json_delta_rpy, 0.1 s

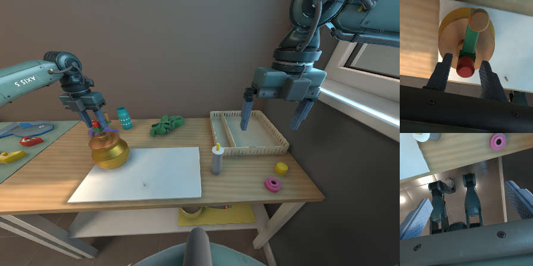R 381 -169 318, 0 0 -100, 0 -100 0, 110. L 548 389 212, 0 1 -100, -3 -100 -1, 42. Base. Camera 116 -1 492, 80 -1 -60, -1 -100 0

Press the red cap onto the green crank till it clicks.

{"left": {"position": {"x": 0.1, "y": 0.2, "z": 1.4}}}
